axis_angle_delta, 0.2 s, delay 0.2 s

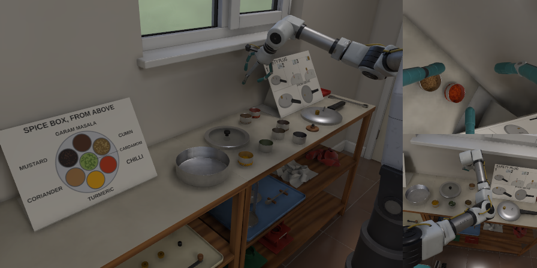R 788 -387 233, 61 -19 -77, 11 -94 32, 79, tips 0 -46 199, 39 23 199, -40 23 199. Base. Camera -109 709 656, 66 -59 -46, -66 -75 0

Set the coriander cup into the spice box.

position: 0.0 0.0 -4.8; rotation: 0.42 -0.61 0.67 0.1; gripper: 8.0; thumb: 0.0 0.0 0.0; index: 0.0 0.0 0.0; middle: 0.0 0.0 0.0
base: 0.0 0.0 0.0
